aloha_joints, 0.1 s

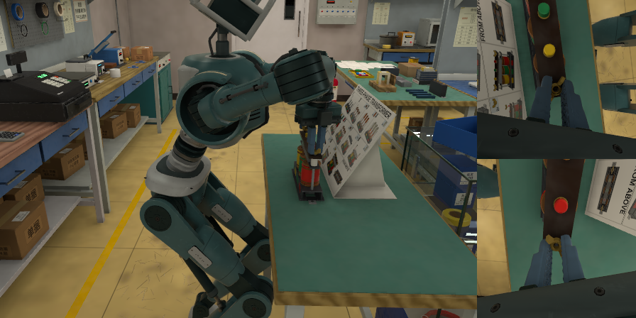R joints 120 41 -102 130 -67 82 -32, 306 -123 150, 0 0 -100, 89 46 0, 13. L joints 90 49 -73 136 109 -76 -13, 277 70 155, -9 -43 -90, -98 19 0, 13. Torso joints 250. Base. Camera 279 -1149 525, -16 91 -37, 98 17 0
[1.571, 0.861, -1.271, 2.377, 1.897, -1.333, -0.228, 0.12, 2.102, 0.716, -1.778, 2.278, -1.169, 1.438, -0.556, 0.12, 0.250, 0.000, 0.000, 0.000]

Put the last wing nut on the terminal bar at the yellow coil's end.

[1.560, 0.865, -1.275, 2.375, 1.890, -1.331, -0.245, 0.08, 2.143, 0.702, -1.824, 2.275, -1.152, 1.403, -0.088, 0.07, 0.251, 0.000, 0.000, 0.000]
